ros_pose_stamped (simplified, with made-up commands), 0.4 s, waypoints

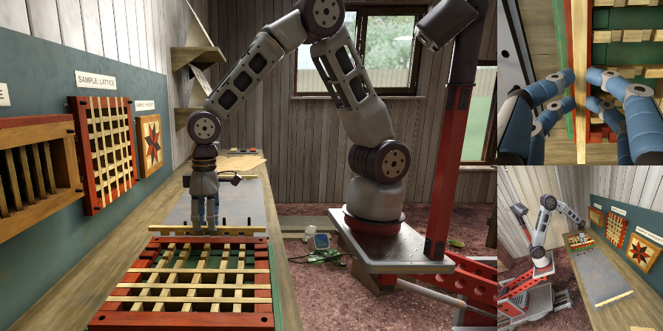R 770 141 932, 0 0 -100, 2 100 0, 8, tips 19 -11 146, 18 13 146, -18 12 146, -18 -12 146. Camera 657 808 1245, 1 -97 -23, -100 -1 0
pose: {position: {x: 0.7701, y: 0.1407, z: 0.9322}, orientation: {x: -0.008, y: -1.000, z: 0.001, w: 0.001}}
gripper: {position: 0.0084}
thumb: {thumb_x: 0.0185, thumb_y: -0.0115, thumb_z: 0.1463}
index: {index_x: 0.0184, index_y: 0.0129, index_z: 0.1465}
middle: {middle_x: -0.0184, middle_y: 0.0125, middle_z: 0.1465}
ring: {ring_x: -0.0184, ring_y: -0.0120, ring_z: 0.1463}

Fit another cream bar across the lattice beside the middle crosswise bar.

pose: {position: {x: 0.7688, y: 0.2192, z: 0.9324}, orientation: {x: -0.008, y: -1.000, z: -0.002, w: 0.001}}
gripper: {position: 0.0000}
thumb: {thumb_x: 0.0185, thumb_y: -0.0024, thumb_z: 0.1423}
index: {index_x: 0.0184, index_y: -0.0007, index_z: 0.1405}
middle: {middle_x: -0.0184, middle_y: -0.0020, middle_z: 0.1405}
ring: {ring_x: -0.0184, ring_y: 0.0004, ring_z: 0.1413}
